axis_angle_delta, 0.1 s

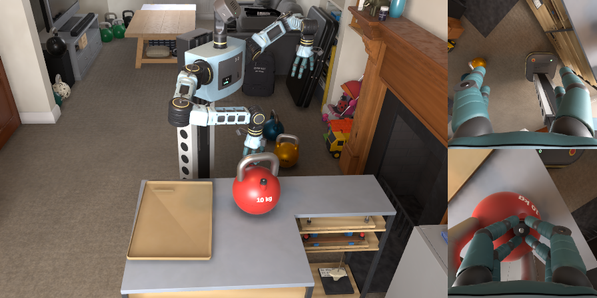R 428 -253 202, 0 0 -100, -2 100 0, 8, tips 19 -12 130, 19 12 130, -19 12 131, -19 -8 129. L 366 273 425, 0 0 -100, 0 -100 0, 112, tips 19 66 131, 19 -66 131, -19 -66 131, -19 66 131. Base. Camera 1112 -1416 1158, -49 67 -56, 80 60 2

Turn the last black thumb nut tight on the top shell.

right position: 0.0 -0.2 -0.1; rotation: 0.00 0.00 1.00 26.5; gripper: 1.5; thumb: 0.0 -0.3 0.0; index: 0.0 0.3 0.0; middle: 0.0 0.2 0.0; ring: 0.0 -1.0 0.3
left position: 0.0 -0.1 0.0; rotation: 0.96 0.28 0.03 0.1
base: 0.0 0.0 0.0
